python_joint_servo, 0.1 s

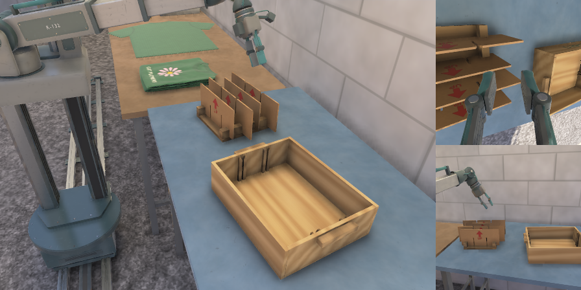R joints -73 100 141 168 -23 -81 -31, 375 765 1086, 46 18 -87, 85 19 49, 30. Torso joints 665. Camera 1331 333 1484, -78 24 -57, 30 95 0
arm.servo_j([-1.276, 1.739, 0.141, 0.168, -0.407, -1.416, -0.541])
arm.gripper.move(0.030)
torso.move(0.665)

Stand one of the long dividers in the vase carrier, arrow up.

arm.servo_j([-1.322, 1.703, 0.139, 0.166, -0.541, -1.393, -0.932])
